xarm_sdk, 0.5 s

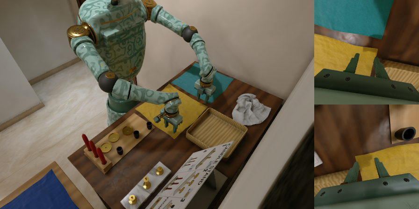R 589 -145 56, -1 1 -100, -100 1 1, 46. L 598 143 60, -1 0 -100, 100 1 -1, 43. Base. Camera 980 -650 897, -48 50 -72, 74 67 -2
right.set_servo_cartesian([589.3, -144.6, 55.7, 179.3, 0.8, -90.7])
right.set_gripper_position(352)
left.set_servo_cartesian([597.6, 143.0, 59.9, -179.5, -0.1, 90.3])
left.set_gripper_position(333)
base.move(0.0, 0.0, 0.0)

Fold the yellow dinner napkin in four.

right.set_servo_cartesian([589.2, -143.3, 53.5, 179.3, 0.8, -90.7])
left.set_servo_cartesian([599.4, 142.0, 55.6, -180.0, -0.1, 90.3])
